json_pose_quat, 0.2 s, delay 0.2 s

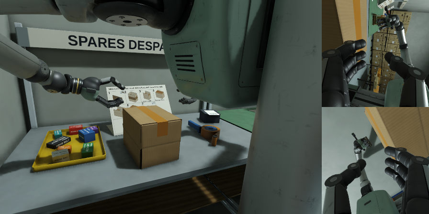R 509 -173 1088, 0 97 -24, -45 -21 -87, 36, tips 0 -27 145, 23 26 146, 0 26 147, -23 26 147. L 485 150 1112, 0 -97 -23, -2 -23 97, 35, tips 0 27 145, 23 -26 147, 0 -26 146, -23 -25 146. Base. Camera -222 322 1247, 86 -44 -25, -45 -89 3
{"right": {"position": [0.509, -0.173, 1.088], "rotation": [0.601, -0.765, 0.184, 0.142], "gripper": 0.036, "thumb": [0.000, -0.027, 0.145], "index": [0.023, 0.026, 0.146], "middle": [0.000, 0.026, 0.147], "ring": [-0.023, 0.026, 0.147]}, "left": {"position": [0.485, 0.150, 1.112], "rotation": [0.620, 0.785, -0.008, 0.005], "gripper": 0.035, "thumb": [0.000, 0.027, 0.145], "index": [0.023, -0.026, 0.147], "middle": [0.000, -0.026, 0.146], "ring": [-0.023, -0.025, 0.146]}, "base": [0.000, 0.000, 0.000]}

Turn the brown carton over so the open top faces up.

{"right": {"position": [0.491, -0.142, 1.072], "rotation": [0.707, -0.707, 0.002, 0.002], "gripper": 0.037, "thumb": [0.000, -0.028, 0.145], "index": [0.023, 0.025, 0.146], "middle": [0.000, 0.026, 0.146]}, "left": {"position": [0.491, 0.164, 1.074], "rotation": [0.707, 0.707, -0.006, 0.006], "gripper": 0.036, "thumb": [0.000, 0.028, 0.145], "middle": [0.000, -0.026, 0.147], "ring": [-0.023, -0.026, 0.146]}}
